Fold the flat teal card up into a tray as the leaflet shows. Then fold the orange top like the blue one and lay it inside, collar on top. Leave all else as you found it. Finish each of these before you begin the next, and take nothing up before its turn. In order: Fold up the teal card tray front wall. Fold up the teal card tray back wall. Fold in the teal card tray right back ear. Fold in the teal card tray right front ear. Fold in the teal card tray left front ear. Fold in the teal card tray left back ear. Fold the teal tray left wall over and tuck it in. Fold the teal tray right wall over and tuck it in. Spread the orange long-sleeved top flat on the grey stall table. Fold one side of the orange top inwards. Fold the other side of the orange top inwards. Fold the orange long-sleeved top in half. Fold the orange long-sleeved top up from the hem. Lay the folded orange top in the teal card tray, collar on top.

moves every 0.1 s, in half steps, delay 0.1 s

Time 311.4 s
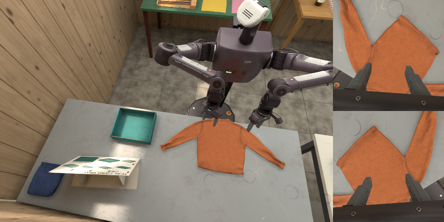C562 R558744360500596470428521566064e497661417 L619743348490596473409480464063e697660381

R487448440500474507500 L492448440499526496500e479484498
R488452442499476506500 L493454441497526495500
R488456442498476504500 L491458443495524496500
R490458444496474505500 L490460444494524495500
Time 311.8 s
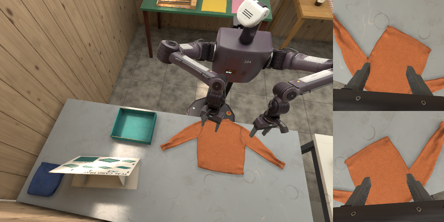C562 R555732346502596471415517550068e500657416 L617731334488596474403484483068e693656381

R490460444493474507503e526482489 L490462444492526496503
R488464442491474509500 L489464446490526497500
R491466443493474507500 L490468448490524497500
R491468443492474506500 L492470447490522497500
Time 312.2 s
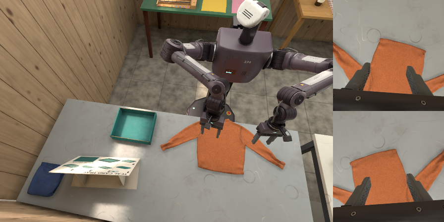C562 R553724332503595468406514532068e505653414 L615723321486595471401487504068e688653380

R490472448492478506500 L491474450490520497503
R494482470495488503500 L494482470493514497500
R500492493498496501500 Le487494499
hold
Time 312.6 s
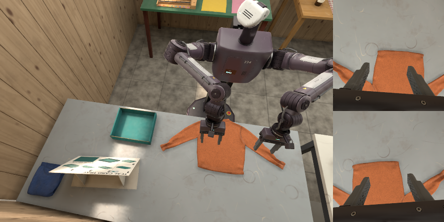C562 R551718321505593465402511516071e510652411 L613718310484593468402490519071e683652379

hold
hold
hold
hold
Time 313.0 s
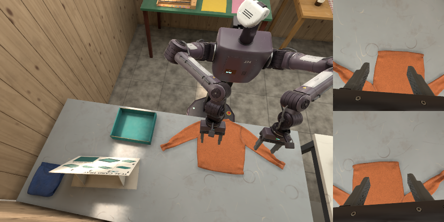C562 R551718321505593464402511516071e510652411 L613718310484593468402490519071e683651380

hold
R502506503500510497497 L498506504502490503496
R505512504502520496494 L496512505503480505494
R506518501502522496500 L495516503503476505500
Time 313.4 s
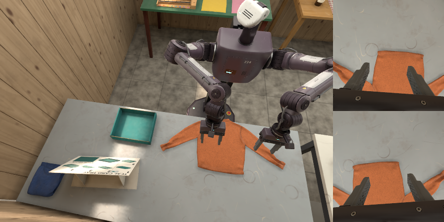C562 R551718321504593465402512519071e510652410 L613718310484593468402489516071e683652379

R506520498501522494492 L495518503503476505500
R506522501501524494500 L497522502505476504494
R506522501501526494497 L497522502505476504494
R506524501503524493500 L495524503503476505500
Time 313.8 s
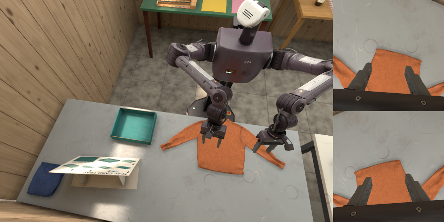C562 R552723321502594465408515536063e511655408 L612723310487594468401485497063e681654377

R506526501503524493497 L494526502502476506497
R506528501503526493500e510512483 L496530501503474505500
R506534501503528493496e510514483 L497532502505472507497
R504536499501528494500 L495536503505472507500
